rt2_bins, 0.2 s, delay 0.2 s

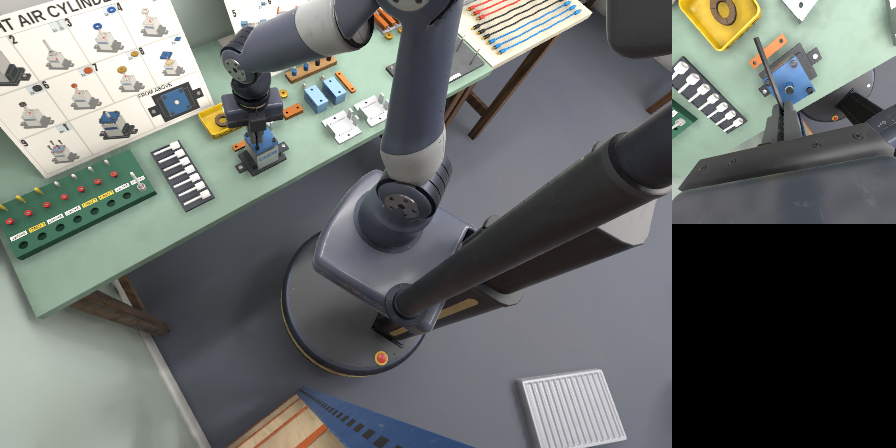R 405 23 921, 1 0 -100, -65 -76 -1, 4. Base. Camera 75 399 1608, 10 -40 -91, -85 -51 13

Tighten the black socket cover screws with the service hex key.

0 127 128 129 128 128 97 255 128 128 128
